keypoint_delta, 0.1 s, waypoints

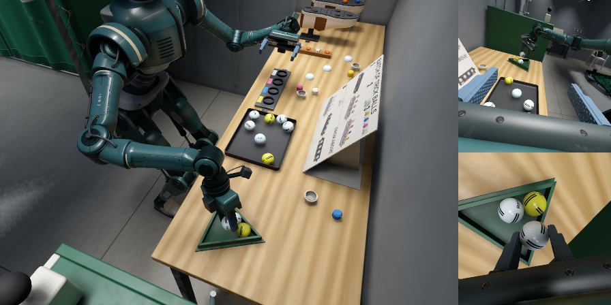R -3 716 381, 21 94 -26, 59 -34 -73, 41. L 177 545 977, -38 7 -92, -93 -3 37, 110. Base. Camera 794, 0 75 67, 100 0 0

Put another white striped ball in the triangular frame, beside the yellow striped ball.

R499502496504499496498502503 L500500500 B500499500
